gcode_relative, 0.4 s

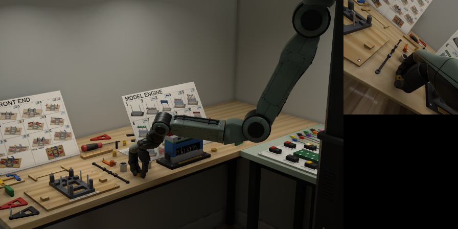R 600 320 839, 0 0 -100, 100 0 0, 16, tips 20 37 149, 30 72 150, 7 72 150, -14 52 67. Base. Camera -926 1419 1648, 74 -61 -29, -64 -77 0

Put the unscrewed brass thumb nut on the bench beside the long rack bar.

G91 G1 X0.0 Y0.0 Z0.0 A0.0 B0.0 C0.0 S17.8
M100 (thumb) -0.1 -12.8 3.0
M100 (index) 0.9 5.6 1.3
M100 (middle) 0.2 8.4 2.9
